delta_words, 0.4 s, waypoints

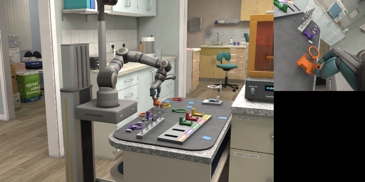R 105 399 1770, 0 100 0, -72 1 -69, 4, tips 12 26 104, 13 50 105, 5 37 56. Base. Camera 481, 0 19 98, 100 1 0

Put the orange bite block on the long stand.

R right 4 up 47 near 101 ccw 4 close 4t501513496i502488496m500500498 B500500500
